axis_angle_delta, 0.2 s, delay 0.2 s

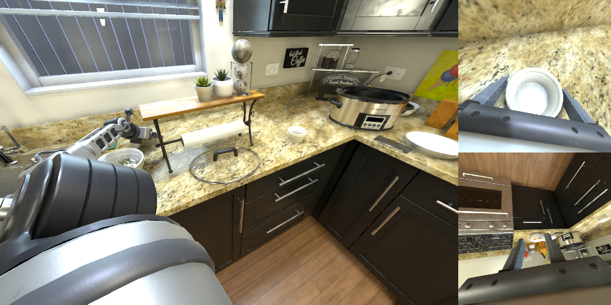R 390 -340 284, 68 19 -71, -27 96 0, 40. L 217 852 28, 54 55 -64, 71 -70 0, 106. Base. Head 52 36. Camera 94 69 438, 50 64 -59, 79 -62 0

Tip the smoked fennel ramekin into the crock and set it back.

left position: -0.9 -0.7 3.0; rotation: -0.38 0.85 -0.37 0.1
base: 0.0 0.0 0.0
